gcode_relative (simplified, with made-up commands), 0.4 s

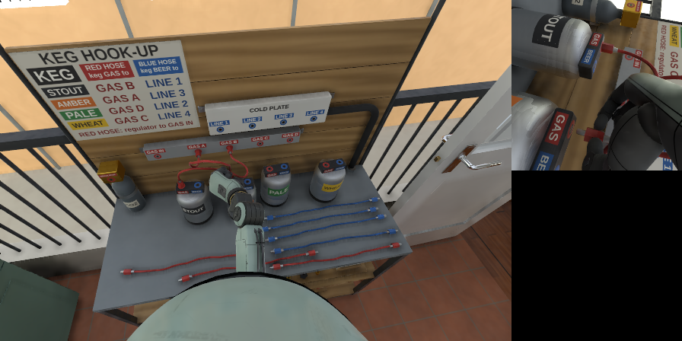R 661 38 240, 84 -28 -46, 35 94 5, 6, tips 22 38 130, 25 70 131, 8 54 75, -14 52 67. Base. Camera 106 -6 953, 63 -5 -78, -9 -100 0

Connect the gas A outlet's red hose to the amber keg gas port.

G91 G1 X-0.5 Y-0.2 Z-13.7 A0.6 B0.5 C0.0 S0.0
